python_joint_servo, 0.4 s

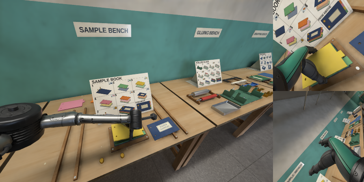R joints 45 78 66 144 81 -104 123, 201 -319 1459, 90 44 8, 41 -89 20, 96, tips 15 -12 123, 21 106 124, 4 106 125, -13 107 122, -28 104 102. L joints 88 17 -103 100 45 -90 101, 481 3 859, -4 12 -99, -97 -26 1, 96, tips 14 9 123, 21 -107 123, 4 -107 124, -14 -120 116, -31 -112 97. Torso joints 262. Base. Camera 138 -9 1338, 85 -9 -52, -10 -100 1
right.servo_j([0.787, 1.354, 1.147, 2.512, 1.418, -1.816, 2.143])
right.gripper.move(0.096)
right.move_thumb(0.015, -0.012, 0.123)
right.move_index(0.021, 0.106, 0.124)
right.move_middle(0.004, 0.106, 0.125)
right.move_ring(-0.013, 0.107, 0.122)
right.move_little(-0.028, 0.104, 0.102)
left.servo_j([1.535, 0.303, -1.789, 1.738, 0.780, -1.576, 1.761])
left.gripper.move(0.096)
left.move_thumb(0.014, 0.009, 0.123)
left.move_index(0.021, -0.107, 0.123)
left.move_middle(0.004, -0.107, 0.124)
left.move_ring(-0.014, -0.120, 0.116)
left.move_little(-0.031, -0.112, 0.097)
torso.move(0.262)
base.move(0.000, 0.000, 0.000)

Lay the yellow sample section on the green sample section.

right.servo_j([0.786, 1.358, 1.145, 2.508, 1.417, -1.812, 2.144])
left.servo_j([1.545, 0.281, -1.815, 1.716, 0.795, -1.576, 1.762])
left.gripper.move(0.086)
left.move_thumb(0.014, -0.001, 0.125)
left.move_index(0.021, -0.098, 0.125)
left.move_middle(0.004, -0.105, 0.124)
torso.move(0.261)
